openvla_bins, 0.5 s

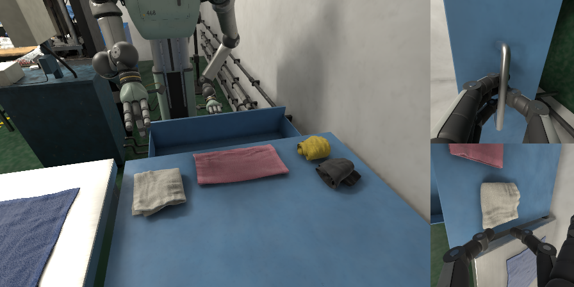R -217 -33 661, 22 98 3, 23 -2 -97, 24, tips 0 -22 145, 23 102 129, 0 20 146, -23 103 129. L 11 -114 1177, 21 80 -57, -3 58 81, 0, tips 0 5 144, 23 2 145, 0 -7 147, -23 2 145. Base. Camera 1378, -2 -78 -62

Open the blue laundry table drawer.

128 128 128 128 128 128 49 128 128 128 128 128 128 128 128 128 128 128 128 127 127 129 128 128 128 0 128 140 135 128 124 131 128 120 132 128 124 130 128 128 128
